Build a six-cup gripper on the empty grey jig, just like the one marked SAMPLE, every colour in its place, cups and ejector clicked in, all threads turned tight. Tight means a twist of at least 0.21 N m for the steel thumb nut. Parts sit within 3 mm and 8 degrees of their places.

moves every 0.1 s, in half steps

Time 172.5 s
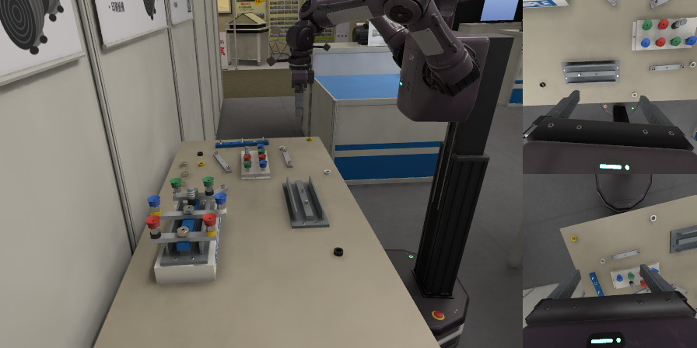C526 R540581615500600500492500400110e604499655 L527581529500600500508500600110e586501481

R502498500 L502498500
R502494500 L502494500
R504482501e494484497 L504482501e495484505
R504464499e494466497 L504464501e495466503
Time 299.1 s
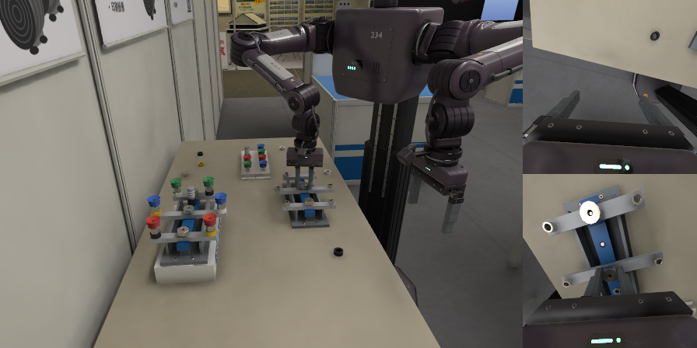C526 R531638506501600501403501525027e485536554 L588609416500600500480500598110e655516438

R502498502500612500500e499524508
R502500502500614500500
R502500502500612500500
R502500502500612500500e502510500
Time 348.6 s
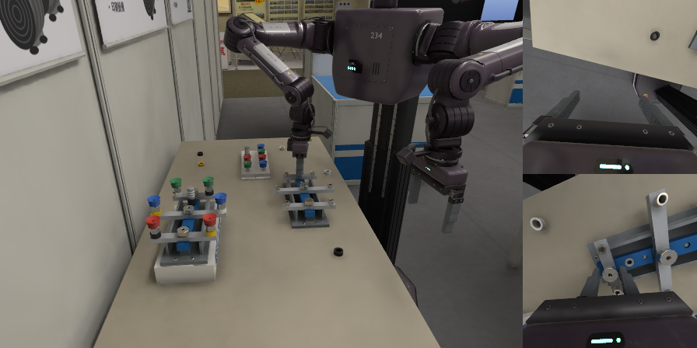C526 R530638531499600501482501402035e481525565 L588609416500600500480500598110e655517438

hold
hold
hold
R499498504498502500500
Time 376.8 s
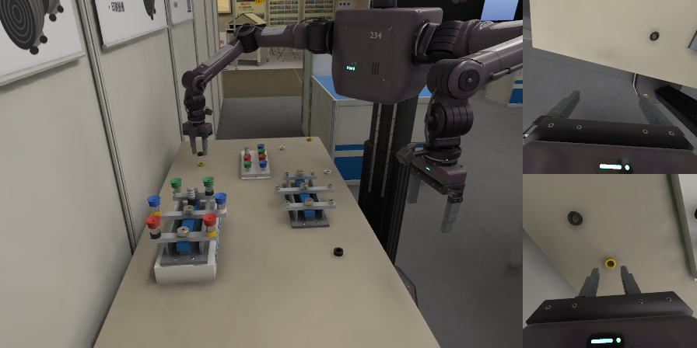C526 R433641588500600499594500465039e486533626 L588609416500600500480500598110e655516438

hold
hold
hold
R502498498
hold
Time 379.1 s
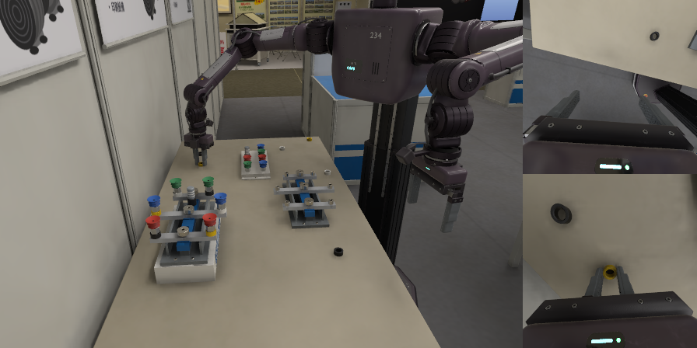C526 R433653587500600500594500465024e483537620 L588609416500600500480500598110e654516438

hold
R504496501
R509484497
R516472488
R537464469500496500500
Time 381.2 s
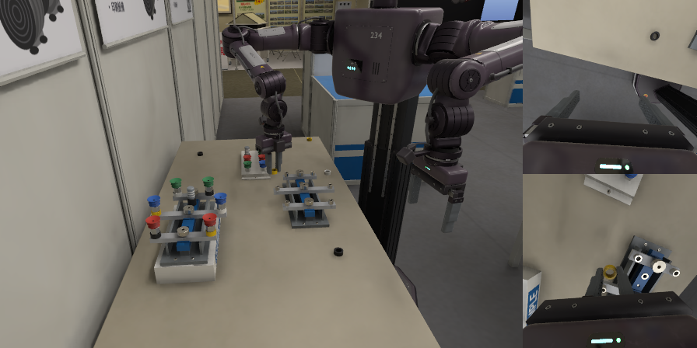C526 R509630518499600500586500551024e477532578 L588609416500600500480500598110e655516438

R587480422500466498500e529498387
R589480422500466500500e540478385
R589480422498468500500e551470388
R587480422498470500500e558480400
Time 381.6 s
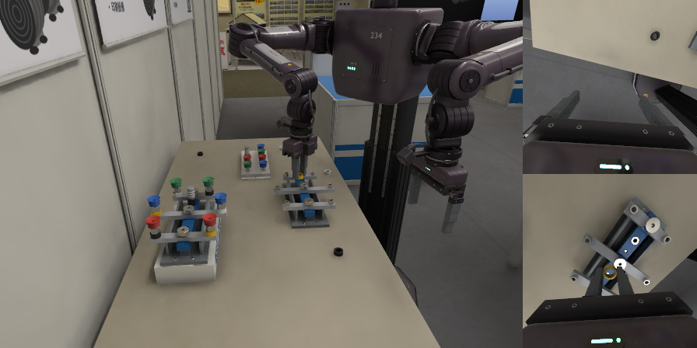C526 R529626500500600500570500571024e486528553 L588609416500600500480500598110e655516438

R586482426500472500500e567474405
R577486435500480500500e569474417
R563492445498488500500
R542502464
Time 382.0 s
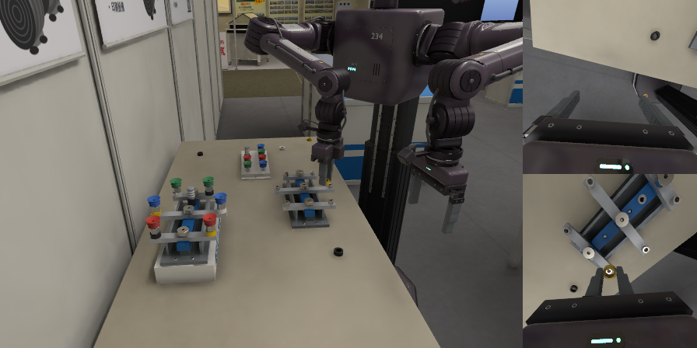C526 R546624485500600501558500581024e500524535 L588609415500600500480500598110e655517438

R523508479
R509506493
hold
hold
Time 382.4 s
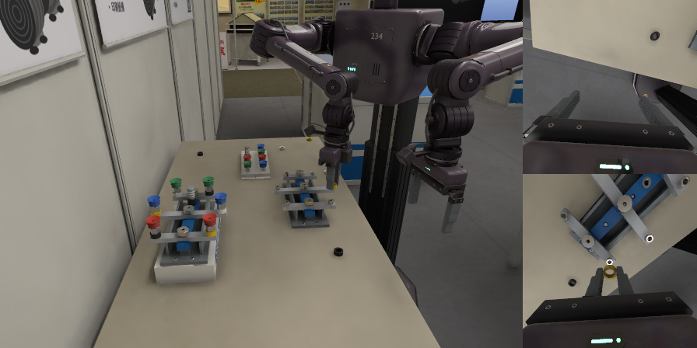C526 R549625482500600500558500581024e503526532 L588609416500600500480500598110e654517438

R502498502
hold
hold
hold
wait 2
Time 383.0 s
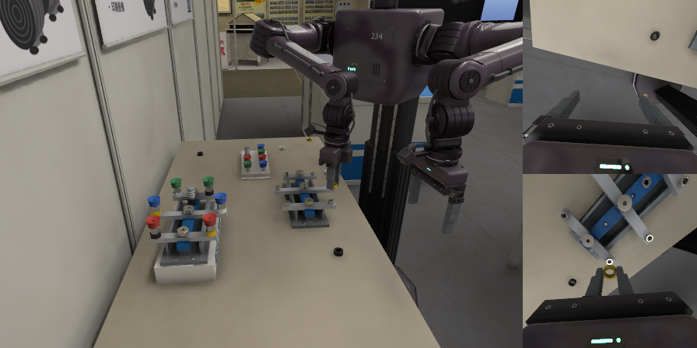C526 R549625482500600500558500581024e503526532 L588609416500600500480500598110e655517438

hold
R499500506
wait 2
R499498504
hold
R499502504
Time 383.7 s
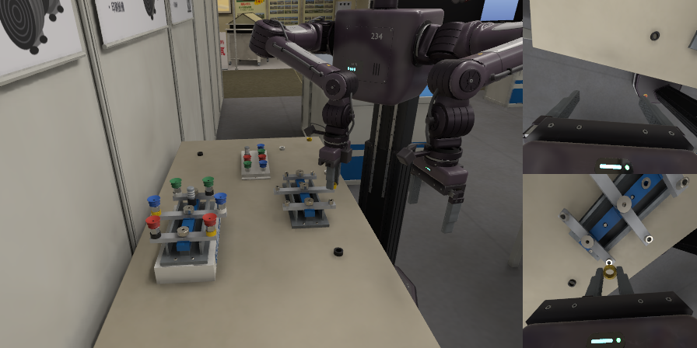C526 R549625482500600500558500581024e503526532 L588609416500600500480500598110e655517438

R500516502
R498532500
R500540500
R500542502
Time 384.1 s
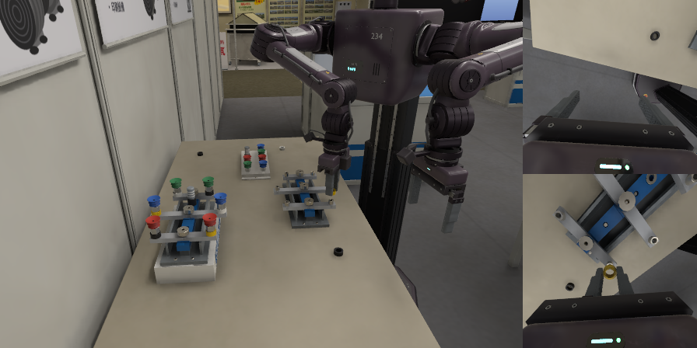C526 R548631482500600500558500581024e504530531 L588609416500600500480500598110e655517438

R499532504
R500522502
R500516502
R499516504
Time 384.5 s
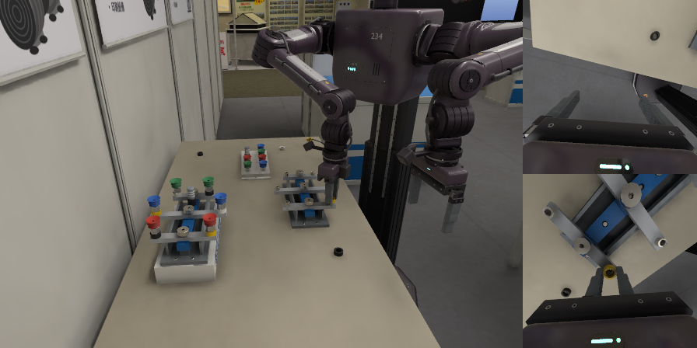C526 R548637482500600500558500582024e505533531 L588609416500600500480500598110e655517438

hold
R499502504
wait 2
R499500504500500500514
hold
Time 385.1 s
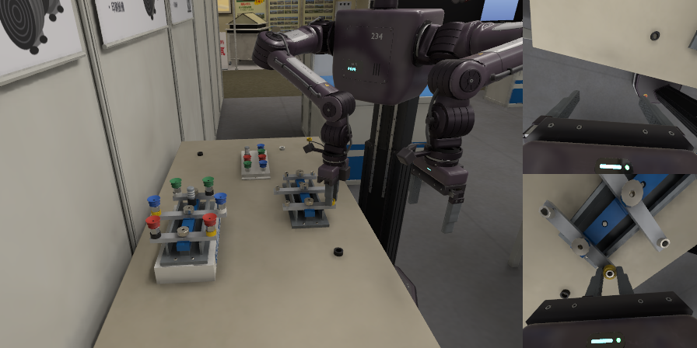C526 R548638482500600500558500581024e505534531 L588609416500600500480500598110e655517438

hold
hold
hold
hold
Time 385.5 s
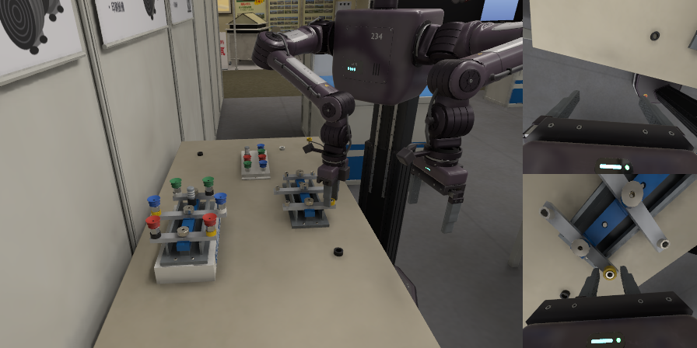C526 R548639482500600500558500581038e505534531 L588609416500600500480500598110e654517438

R499490504
R497476506
R485464520e482472513
R463460545e462464535 Le492496497
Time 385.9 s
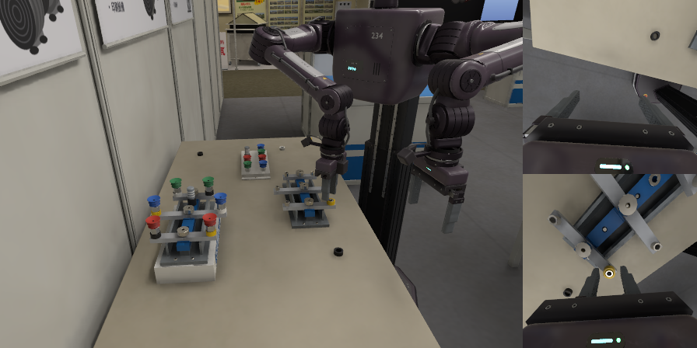C526 R546633485500600500558500581038e502531532 L588609415500600500480500598110e654516438

R441470568
R428486584
R421498591
R421504591e444486591
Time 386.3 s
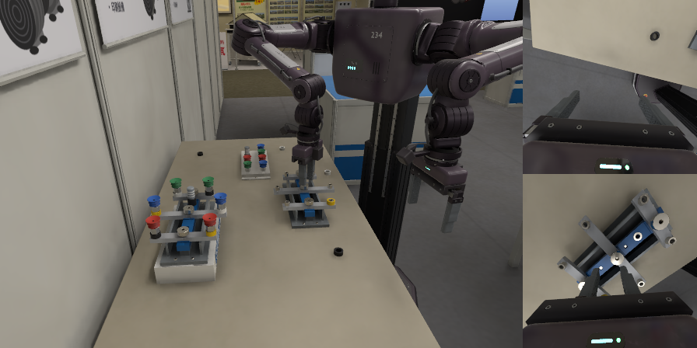C526 R530631503500600500558500581038e488526549 L588609416500600500480500598110e654516438

R422504589e454482592
R421504591
R421504591
R421506593
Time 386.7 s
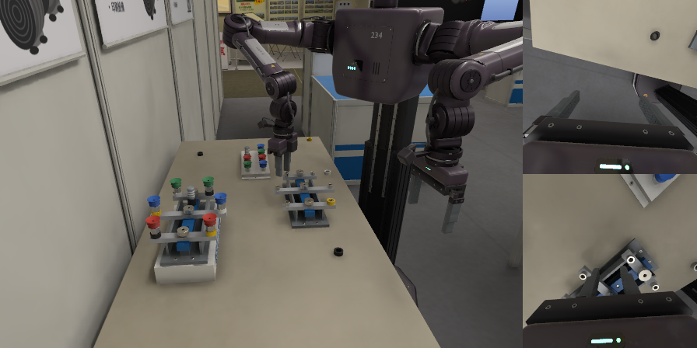C526 R512632522500600500558500581038e479523572 L588609416500600500480500598110e655516438

R421506591e483514625
R421506591e494530631
R419506591e507524627
R421504591e518522620
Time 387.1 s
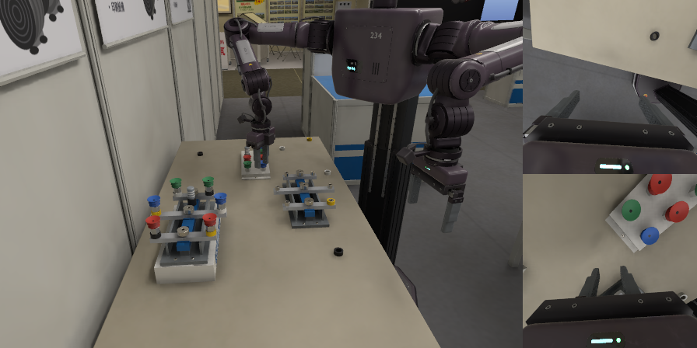C526 R494633542501600500558500581038e477527601 L588609416500600500480500598110e655517438

R421506591e530518612
R419506593
R421504591
R422504589
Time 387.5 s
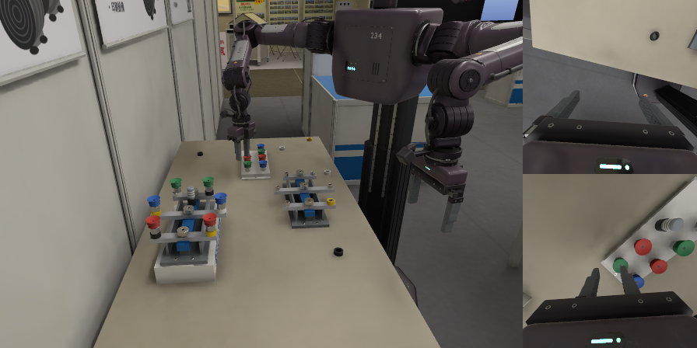C526 R477634562500600500558500581038e485530625 L588609416500600500480500598110e655517438

R422506589
R422504589
R421504591
R421506591
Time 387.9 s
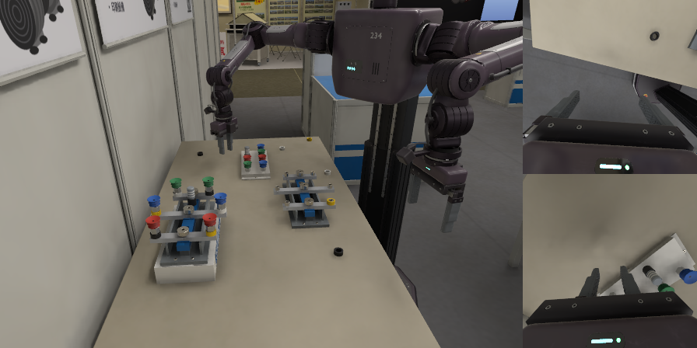C526 R459636582501600500558500581038e493532637 L588609416500600500480500598110e655517438

R422506589
R422504587
R424504588
R424504588
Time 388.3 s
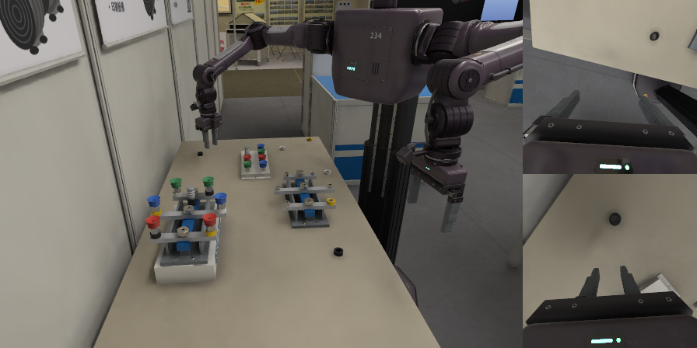C526 R441637602501600500558500581038e495532639 L588609416500600500480500598110e654517438

R429506580
R439508570
R456510552502500502500
R473514534
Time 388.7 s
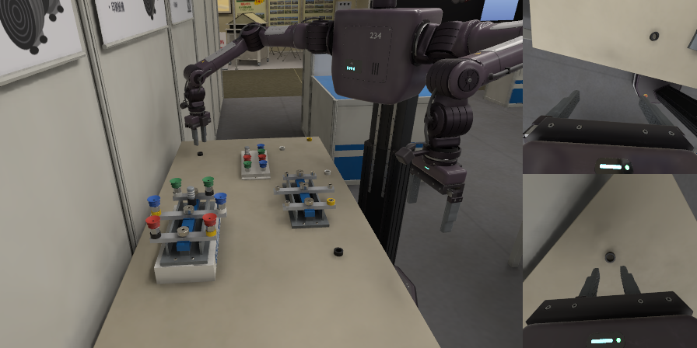C526 R429640615500600500558500582038e492533635 L588609416500600500480500598110e654517438

R487512518
hold
hold
hold
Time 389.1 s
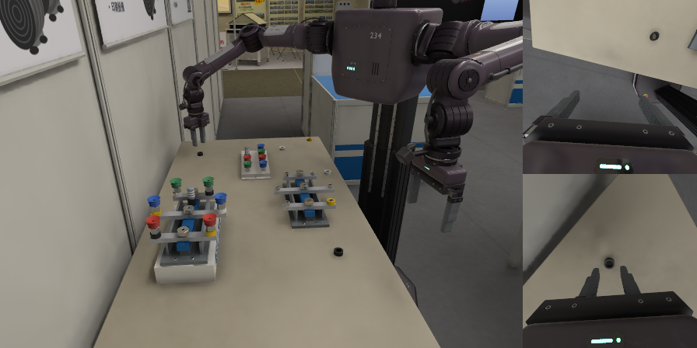C526 R428641617500600500558500581038e490534633 L588609416500600500480500598110e655517438

hold
hold
hold
R505498497
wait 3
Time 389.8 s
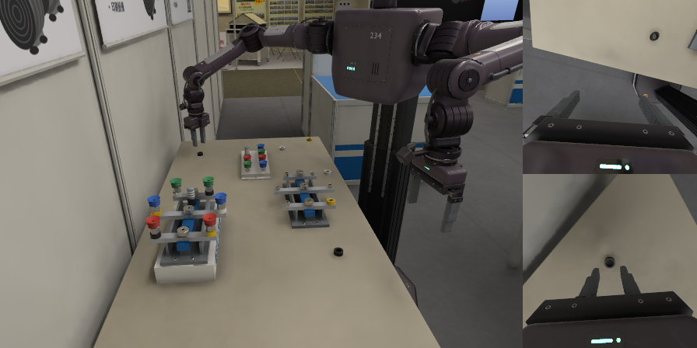C526 R428641616500600500558500581038e491534633 L588609416500600500480500598110e655517438

R504514499
R504530499
R504540499
R502544498
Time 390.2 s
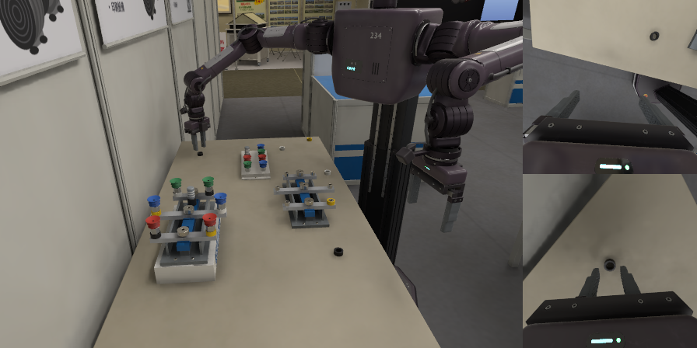C526 R428647616500600500558500581038e489535631 L588609416500600500480500598110e655517438

R502534500498500500500
R504522501
hold
R502500500
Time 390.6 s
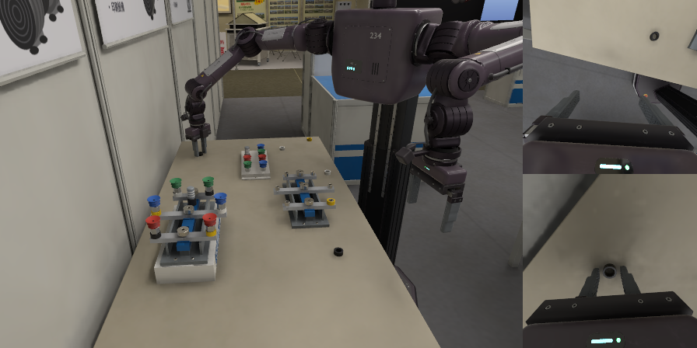C526 R428653616500600500558500582038e487537628 L588609416500600500480500598110e655517438

hold
hold
R502498500500500502462
hold
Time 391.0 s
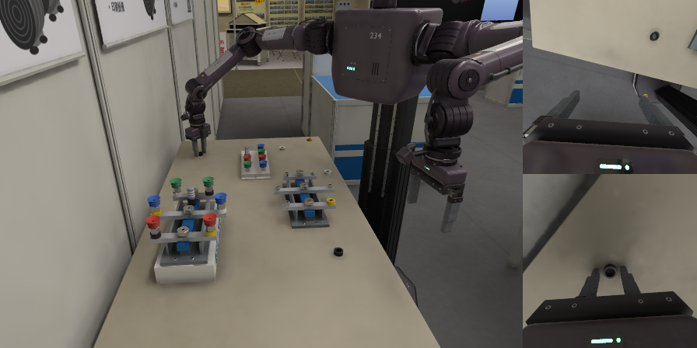C526 R428653616500600499558501581038e488537628 L588609416500600500480500598110e655517438

hold
hold
hold
hold
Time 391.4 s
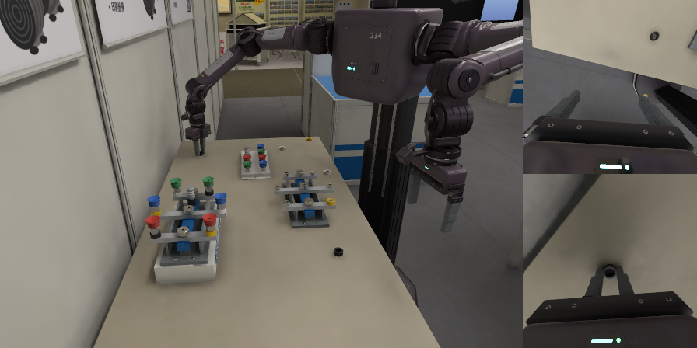C526 R428653616499600499558501581024e488537628 L588609416500600500480500598110e655517438

R504496499
R507482493
R513470484
R529462458
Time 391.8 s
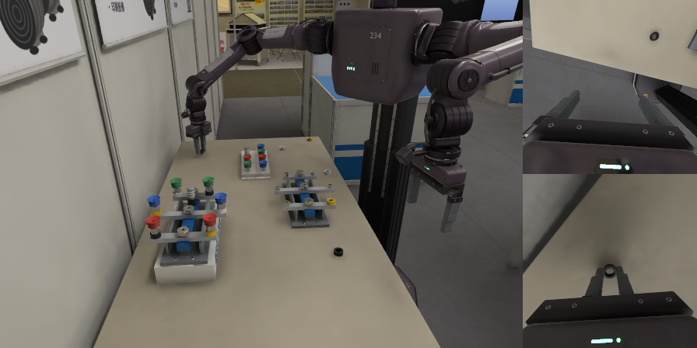C526 R430649613499600499558501581024e489536631 L588609416500600500480500598110e655517438

R549460431
R560466410
R566474401
R568480397500500498500
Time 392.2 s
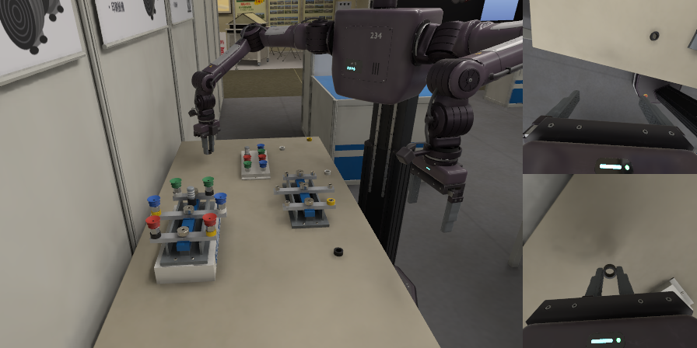C526 R443642593499600500558501581024e492534635 L588609416500600500480500598110e654517438

R568482397
R568480397e475494468
R568480399
R568480399500500500500
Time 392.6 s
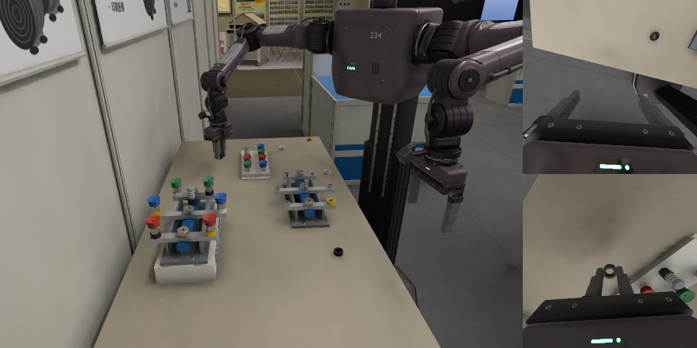C526 R458638570500600500558500581024e488533629 L588609416500600500480500598110e654516438

R570480397
R568480397
R568480399
R568480399e469498412
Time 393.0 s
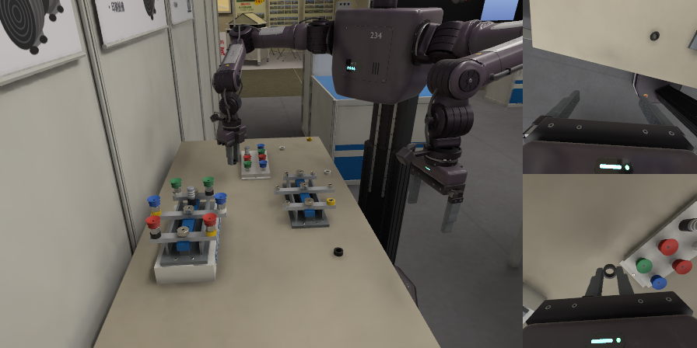C526 R472634547500600500558500581024e481533616 L588609416500600500480500598110e654517438

R568480397e472494405
R568480397e478496393
R568480399e486500391
R566480399
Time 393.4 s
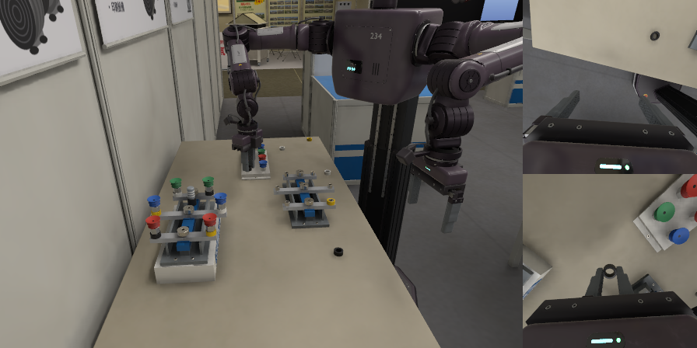C526 R487630524500600500558500581024e477533594 L588609416500600500480500598110e655517438

R568480399
R568480399e512488380
R568480399e522478380
R566480401e536472382 Le492500497
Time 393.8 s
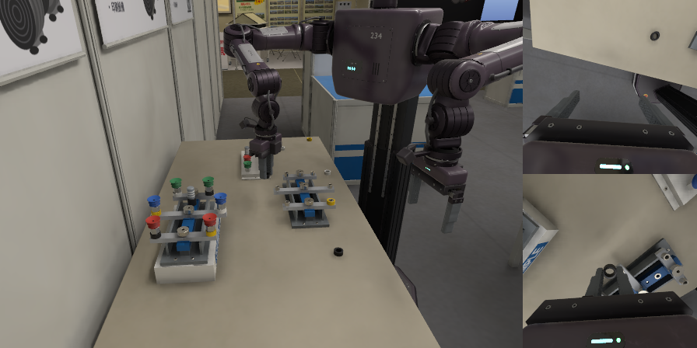C526 R502626501500600500558500581024e479530569 L588609416500600500480500598110e655517438

R565482403e545474388
R558486414e549474402
R547492430e549482420
R532500450e537500443 Le490492498
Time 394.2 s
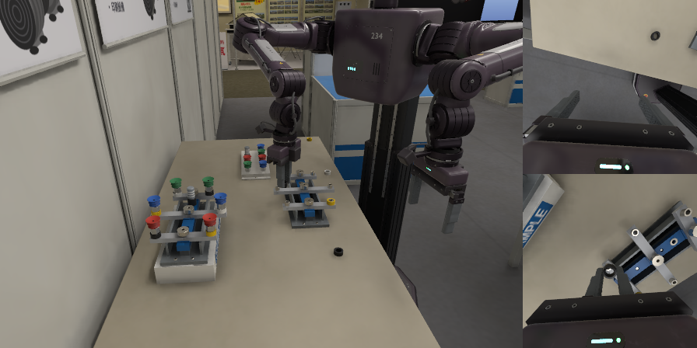C526 R514624482500600500558500581024e489525548 L588609415500600500480500598110e655517438

R520508473
R510506489
hold
hold
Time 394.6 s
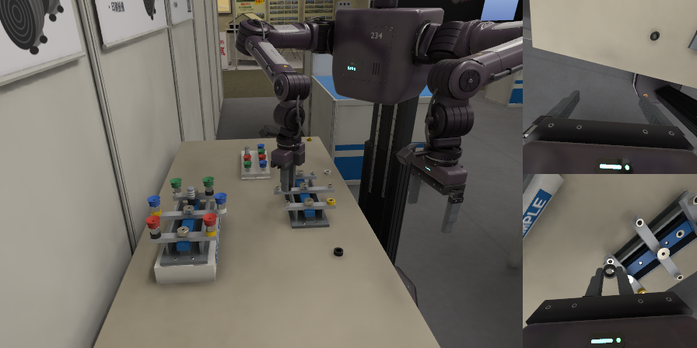C526 R516625480500600500558500581024e492526544 L588609416500600500480500598110e655516438

hold
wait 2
R497498504
R497498506
hold
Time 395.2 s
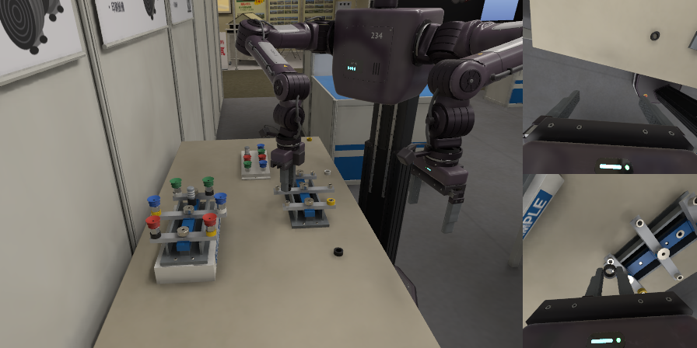C526 R515625480500600500558500581024e492526544 L588609416500600500480500598110e655516438

hold
R499500504
hold
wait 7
R502514502
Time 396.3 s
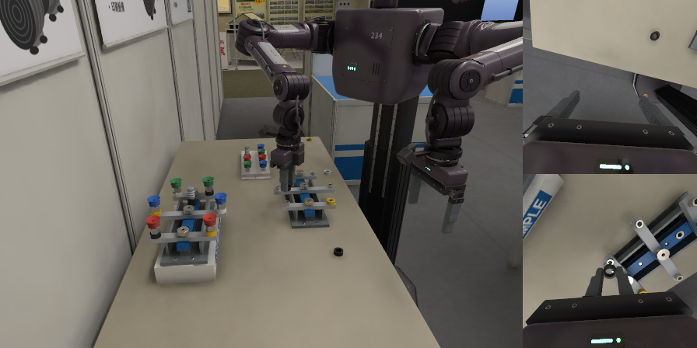C526 R515625480500600500558500581024e492526544 L588609416500600500480500598110e655516438

R504532503
R504542503
R504542503500500500500
R501534504
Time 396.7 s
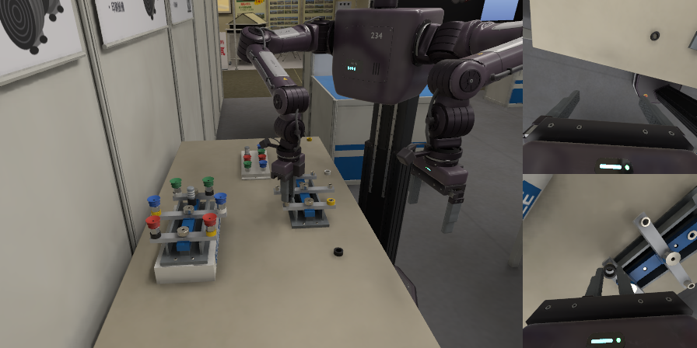C526 R516635480500600501558500581024e493531542 L588609416500600500480500598110e655516438

R499522504
R499516504
R501514504
R502508502
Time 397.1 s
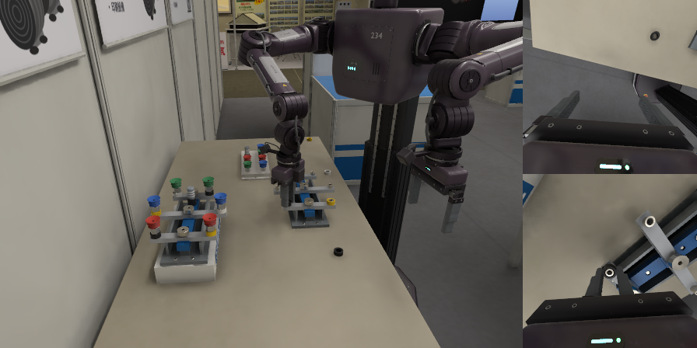C526 R516638480500600500558500581024e493534542 L588609416500600500480500598110e655516438

hold
hold
hold
R499498504500500500512
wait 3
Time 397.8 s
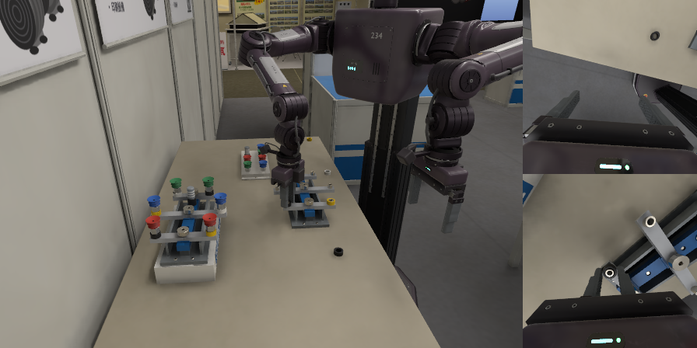C526 R516638480500600500558500581034e493534542 L588609416500600500480500598110e655516438

hold
hold
R499492506
R498478514
R491470535
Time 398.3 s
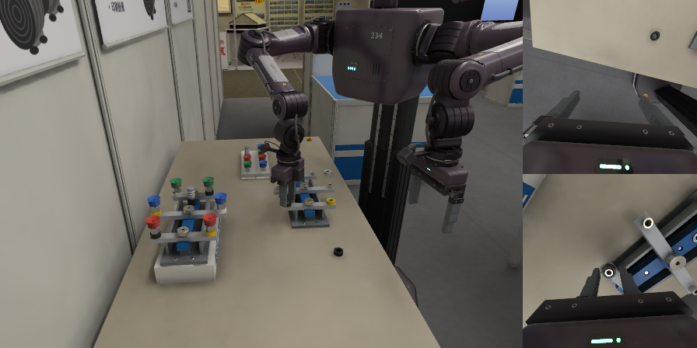C526 R516636481500600500558500581036e492533543 L588609416500600500480500598110e655516438

R480468568e462472553
R471476597e454476576
R467484612e454482590
R464492618e459484599
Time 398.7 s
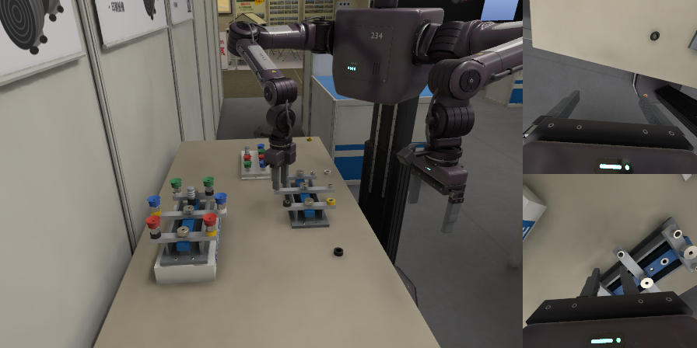C526 R510631500500600500558500581036e483528560 L588609416500600500480500598110e655516438

R465494620
R466494616
R466496618
R466496618
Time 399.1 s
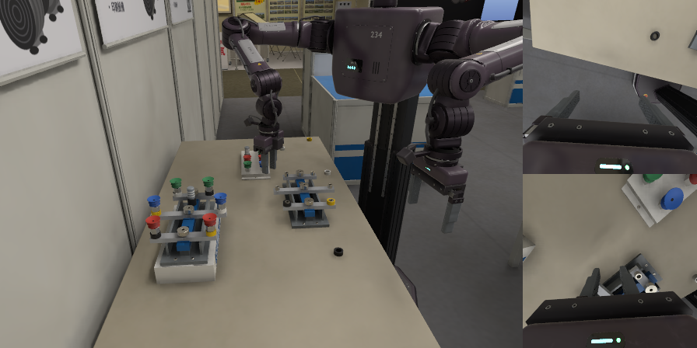C526 R502630526500600500558500581036e477525586 L588609416500600500480500598110e655516438

R466494618
R466494618
R465494620e537520639
R465496620e556524640
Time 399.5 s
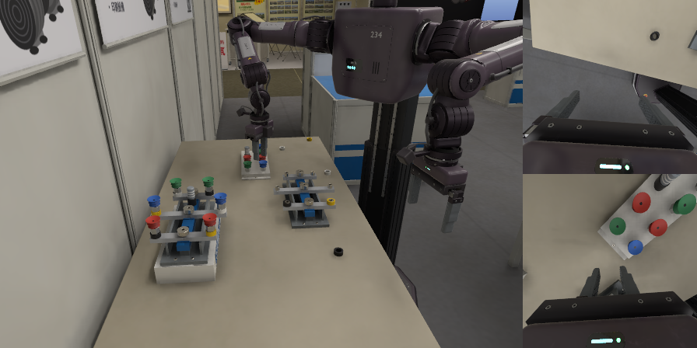C526 R494629551500600500558500582036e482527617 L588609416500600500480500598110e655516438

R466496618
R466494616
R466494616
R467498608
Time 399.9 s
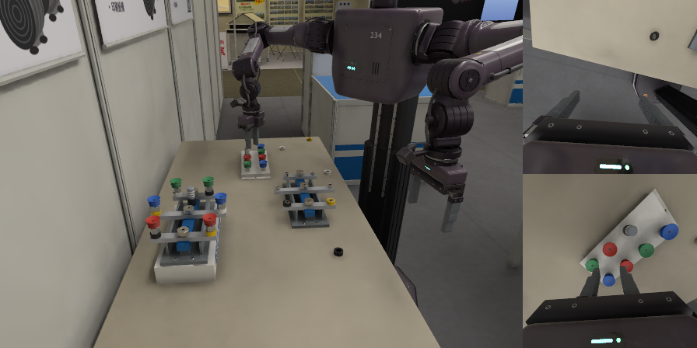C526 R487628577500600500558500581036e501533645 L588609416500600500480500598110e654516438

R473502595e572506558
R479506572
R487512547
R492510523
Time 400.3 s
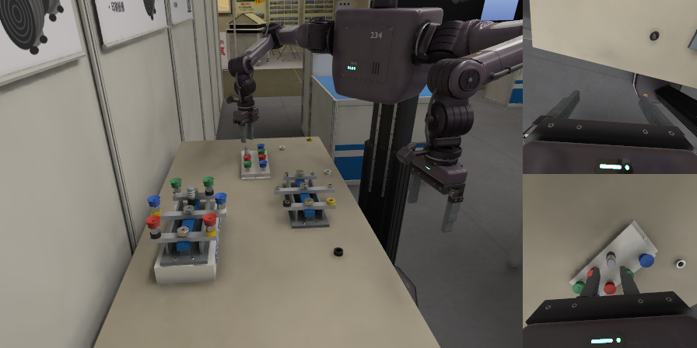C526 R482629593500600500558500581036e514534654 L588609416500600500480500598110e654516438

hold
R502500502
hold
hold
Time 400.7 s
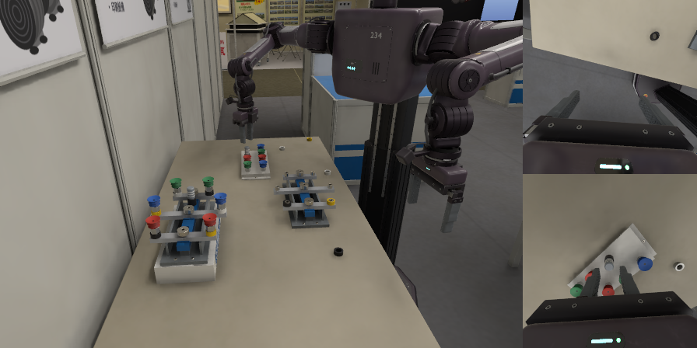C526 R481630594500600500558500581036e514534654 L588609416500600500480500598110e654516438

hold
hold
R502500498
hold
hold
